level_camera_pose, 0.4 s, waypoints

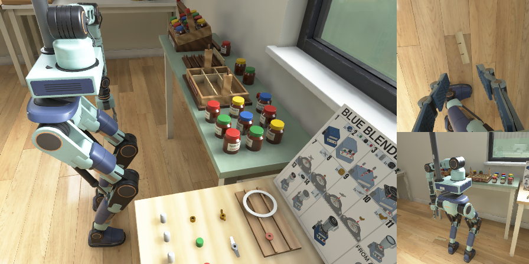R -485 991 1362, 0 100 0, 90 0 43, 56. Base. Camera 1395, 3 60 80, 100 -4 0
R379748590500600500590500543056 B500500500

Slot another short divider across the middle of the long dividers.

R379772590500600500590500543056
